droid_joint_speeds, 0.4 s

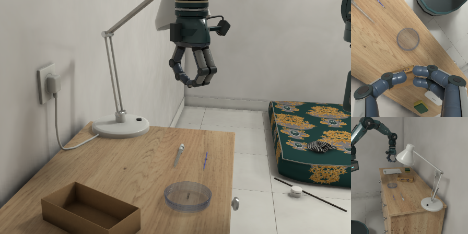R joints -35 -29 33 91 2 57 -120, 326 413 246, -3 0 -100, -100 -6 3, 8, tips 0 -11 108, 10 11 109, -10 11 109. Torso joints 692. Camera -256 875 450, 76 -56 -34, -59 -81 2

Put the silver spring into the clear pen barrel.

[-0.04, 0.05, -0.02, 0.00, 0.00, 0.02, -0.01, 0.92, 0.000, 0.000, 0.000, 0.000, 0.000, 0.000, 0.000, 0.000, 0.000, -0.056]
